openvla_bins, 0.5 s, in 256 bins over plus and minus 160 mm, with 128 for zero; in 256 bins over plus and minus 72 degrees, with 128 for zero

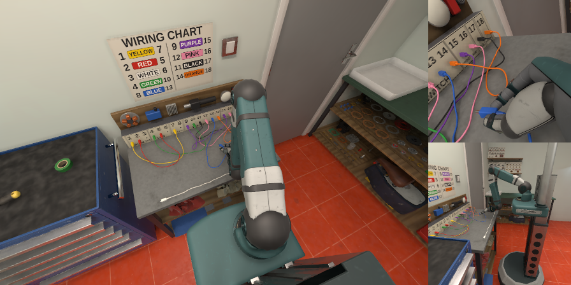R 49 24 949, -65 -19 74, 73 -44 53, 1, tips 15 35 124, 16 57 126, 7 44 64. Base. Camera 828, 0 -60 -80

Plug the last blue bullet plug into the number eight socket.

30 94 137 98 98 165 0 130 134 126 129 122 125 128 129 128 128 128 128
